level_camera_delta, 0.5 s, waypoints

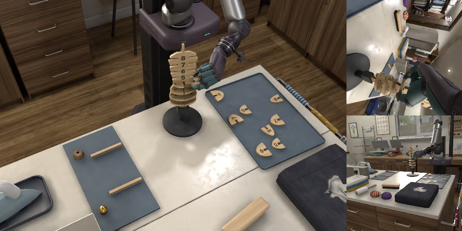R 85 866 907, -86 48 -16, 18 -1 -98, 23, tips 16 19 124, 15 72 125, 6 43 67, -10 40 59, -21 40 54. Base. Camera 1950, 1 75 66, 100 -1 0

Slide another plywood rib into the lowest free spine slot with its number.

R501498499495500496486t500516497i502485497m500501496r500501497l500501498 B500500500
